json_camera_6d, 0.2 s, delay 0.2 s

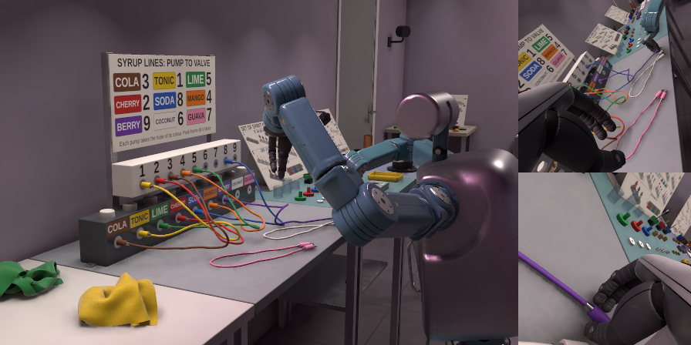R 276 146 2017, 7 98 21, -21 -19 96, 24, tips 15 27 124, 24 66 125, 7 66 126. L 46 -8 1336, 0 93 37, 16 36 -92, 25, tips 15 -27 124, 24 -67 126, 6 -67 125. Base. Camera 520, 0 -98 -18
{"right": {"position": [0.276, 0.146, 2.017], "rotation": [-0.975, 0.110, -0.191, -0.210, -0.192, 0.959], "gripper": 0.024, "thumb": [0.015, 0.027, 0.124], "index": [0.024, 0.066, 0.125], "middle": [0.007, 0.066, 0.126]}, "left": {"position": [0.046, -0.008, 1.336], "rotation": [0.987, -0.056, 0.150, 0.160, 0.363, -0.918], "gripper": 0.025, "thumb": [0.015, -0.027, 0.124], "index": [0.024, -0.067, 0.126], "middle": [0.006, -0.067, 0.125]}, "base": [0.000, 0.000, 0.000]}

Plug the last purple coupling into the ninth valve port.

{"right": {"position": [0.276, 0.148, 2.017], "rotation": [-0.975, 0.109, -0.192, -0.210, -0.191, 0.959], "gripper": 0.016, "thumb": [0.015, 0.031, 0.124], "index": [0.024, 0.061, 0.125], "middle": [0.007, 0.060, 0.126]}, "left": {"position": [0.046, -0.007, 1.336], "rotation": [0.987, -0.056, 0.150, 0.160, 0.362, -0.918], "gripper": 0.025, "thumb": [0.015, -0.026, 0.125], "index": [0.023, -0.067, 0.126], "middle": [0.006, -0.066, 0.125]}, "base": [0.000, 0.000, 0.000]}
